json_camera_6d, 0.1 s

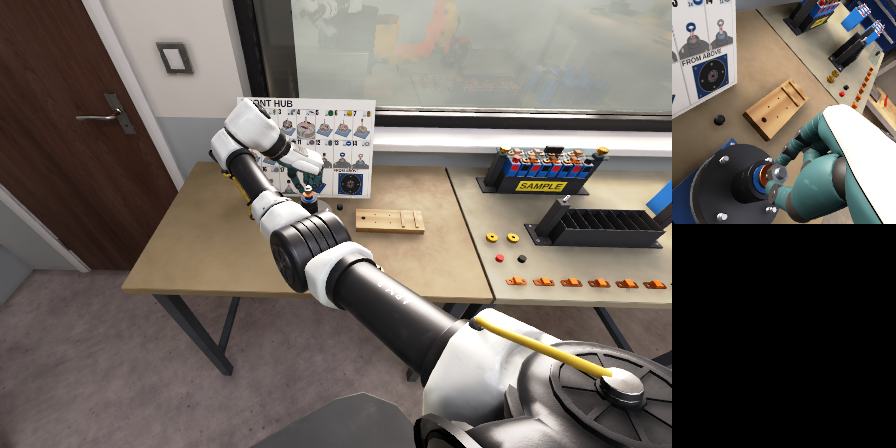R -70 -92 743, -1 68 73, 97 -18 17, 7, tips 15 31 124, 16 61 125, 7 45 64, -10 42 58, -22 41 52. Base. Head -27 46. Camera 653, 0 -68 -73
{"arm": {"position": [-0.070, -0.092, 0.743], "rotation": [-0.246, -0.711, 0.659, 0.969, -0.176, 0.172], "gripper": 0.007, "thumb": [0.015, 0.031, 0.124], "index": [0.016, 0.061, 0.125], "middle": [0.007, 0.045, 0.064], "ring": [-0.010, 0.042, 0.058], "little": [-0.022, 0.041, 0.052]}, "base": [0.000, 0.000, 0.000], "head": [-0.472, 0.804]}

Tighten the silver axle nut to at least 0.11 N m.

{"arm": {"position": [-0.071, -0.093, 0.743], "rotation": [-0.245, -0.706, 0.664, 0.969, -0.174, 0.173], "gripper": 0.004, "thumb": [0.016, 0.032, 0.124], "index": [0.016, 0.061, 0.125], "middle": [0.006, 0.044, 0.064], "ring": [-0.010, 0.043, 0.057], "little": [-0.021, 0.041, 0.053]}, "base": [0.000, 0.000, 0.000], "head": [-0.472, 0.804]}
